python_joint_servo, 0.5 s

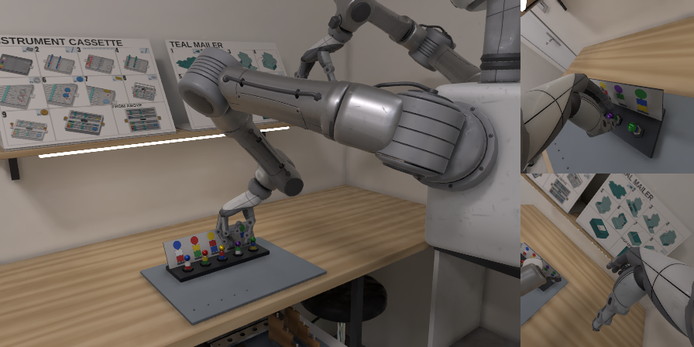R joints 102 65 -56 106 -95 97 -117, 545 -141 451, 0 0 -100, 100 0 0, 104, tips 9 -10 133, 25 112 135, 7 113 135, -11 113 131. L joints 101 34 -119 112 62 -74 149, 632 91 63, 0 -1 -100, -75 -66 1, 19, tips 16 -33 134, 26 -68 136, 7 -69 135, -11 -43 71. Torso joints 745. Base. Camera -158 824 497, 67 -70 -23, -73 -69 -2
right.servo_j([1.779, 1.133, -0.978, 1.849, -1.659, 1.690, -2.039])
right.gripper.move(0.104)
right.move_thumb(0.009, -0.010, 0.133)
right.move_index(0.025, 0.112, 0.135)
right.move_middle(0.007, 0.113, 0.135)
right.move_ring(-0.011, 0.113, 0.131)
left.servo_j([1.756, 0.586, -2.081, 1.958, 1.088, -1.294, 2.605])
left.gripper.move(0.019)
left.move_thumb(0.016, -0.033, 0.134)
left.move_index(0.026, -0.068, 0.136)
left.move_middle(0.007, -0.069, 0.135)
left.move_ring(-0.011, -0.043, 0.071)
torso.move(0.745)
base.move(0.000, 0.000, 0.000)

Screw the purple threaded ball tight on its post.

right.servo_j([1.777, 1.135, -0.977, 1.854, -1.659, 1.688, -2.036])
left.servo_j([1.790, 0.369, -2.034, 1.558, 1.805, -1.487, 3.022])
left.move_index(0.026, -0.067, 0.135)
torso.move(0.747)
